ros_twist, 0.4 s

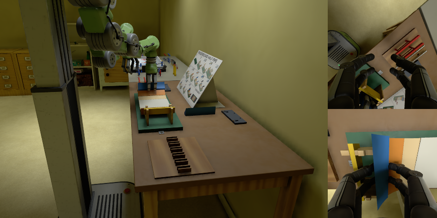R 320 294 863, 0 2 -100, 1 -100 -2, 22, tips 19 -18 146, 18 20 146, -18 20 146, -18 -18 146. L 208 480 929, 8 16 -98, 64 75 17, 36, tips 19 26 147, 18 -26 147, -18 -26 147, -18 26 147. Base. Camera 195 -1026 1259, 14 92 -37, 99 -15 0

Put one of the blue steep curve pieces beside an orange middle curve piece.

right_twist: {linear: {x: 0.001, y: -0.002, z: -0.004}, angular: {x: -0.01, y: 0.00, z: 0.00}}
right_gripper: {position: 0.025}
right_thumb: {thumb_x: 0.000, thumb_y: -0.028, thumb_z: 0.009}
right_index: {index_x: -0.001, index_y: 0.041, index_z: 0.013}
right_middle: {middle_x: -0.001, middle_y: 0.041, middle_z: 0.013}
right_ring: {ring_x: -0.001, ring_y: -0.040, ring_z: 0.014}
left_twist: {linear: {x: 0.000, y: 0.000, z: 0.000}, angular: {x: 0.00, y: 0.00, z: 0.00}}
left_gripper: {position: 0.037}
left_thumb: {thumb_x: 0.000, thumb_y: 0.000, thumb_z: 0.000}
left_index: {index_x: 0.000, index_y: 0.000, index_z: 0.000}
left_middle: {middle_x: 0.000, middle_y: 0.000, middle_z: 0.000}
left_ring: {ring_x: 0.000, ring_y: 0.000, ring_z: 0.000}
cmd_vel: {linear: {x: 0.000, y: 0.000}, angular: {z: 0.000}}
